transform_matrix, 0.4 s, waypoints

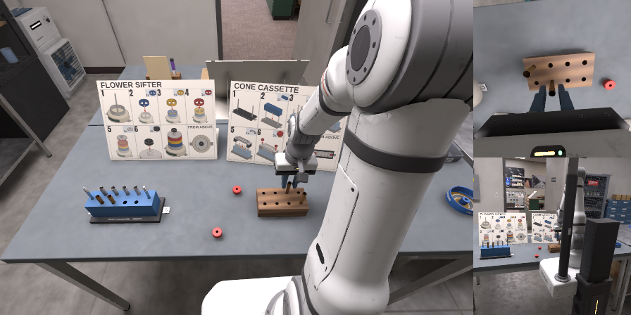R 421 -45 97, 0 0 -100, 4 100 0, 23. Base. Camera 3 145 684, 68 -4 -73, -6 -100 0
matrix: -0.999 0.041 0.002 0.421 0.041 0.999 0.000 -0.045 -0.002 0.000 -1.000 0.097; gripper: 0.023
base: 0.000 0.000 0.000

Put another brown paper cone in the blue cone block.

matrix: -0.999 0.041 0.003 0.420 0.041 0.999 0.001 -0.045 -0.003 0.001 -1.000 0.097; gripper: 0.008
base: 0.000 0.000 -0.001
